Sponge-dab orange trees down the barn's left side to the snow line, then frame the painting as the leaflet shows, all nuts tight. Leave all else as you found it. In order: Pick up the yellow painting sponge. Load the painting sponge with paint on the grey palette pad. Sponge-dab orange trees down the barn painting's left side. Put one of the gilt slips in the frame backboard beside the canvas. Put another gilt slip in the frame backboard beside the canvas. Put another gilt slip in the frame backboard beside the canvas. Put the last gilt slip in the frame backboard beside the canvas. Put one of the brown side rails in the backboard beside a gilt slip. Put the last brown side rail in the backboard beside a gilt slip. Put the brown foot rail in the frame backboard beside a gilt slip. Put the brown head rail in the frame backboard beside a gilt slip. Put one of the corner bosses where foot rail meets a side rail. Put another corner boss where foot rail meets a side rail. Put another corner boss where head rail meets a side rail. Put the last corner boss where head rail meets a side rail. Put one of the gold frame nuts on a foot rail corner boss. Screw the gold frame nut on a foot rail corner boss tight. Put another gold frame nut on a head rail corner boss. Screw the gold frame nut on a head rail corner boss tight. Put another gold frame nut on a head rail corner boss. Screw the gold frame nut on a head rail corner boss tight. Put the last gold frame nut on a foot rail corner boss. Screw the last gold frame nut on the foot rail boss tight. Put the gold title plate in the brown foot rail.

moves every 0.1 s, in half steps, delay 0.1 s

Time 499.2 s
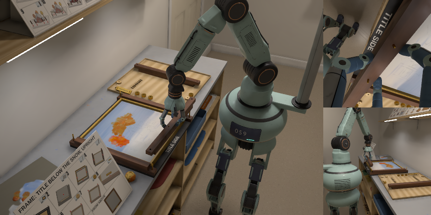C536 R515746557501600502412500547057t500485647i540524646m459525646e564613568

R500498488
hold
R498498501
hold
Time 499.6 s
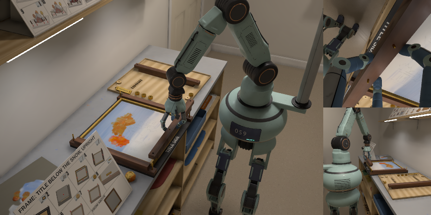C536 R515746554501600501410500544057t500485647i540524646m459525646e564613566

hold
R500518500
R500536500499500503500
R498538501
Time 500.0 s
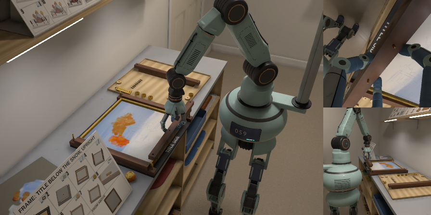C536 R515749554501600501410500544057t500485647i540524646m459525646e563614565

R501530502499502503500
R501518502
hold
hold
